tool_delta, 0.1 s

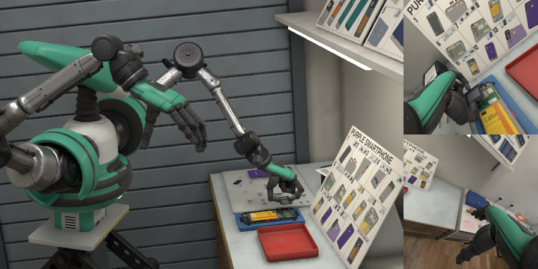R -88 349 1200, 0 100 0, 97 0 -25, 96, tips 15 -12 123, 21 106 124, 4 106 125, -13 107 122, -28 104 102. L 190 753 1843, 0 100 -1, -100 0 -4, 18, tips 17 -23 107, 18 -68 108, 6 -45 64, -10 -42 58, -22 -41 52. Base. Camera 1650, -2 27 96, 100 9 0

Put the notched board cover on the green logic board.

R500500500 L524501513501501501485t499498499i501504498m500500500r500500500l500500500
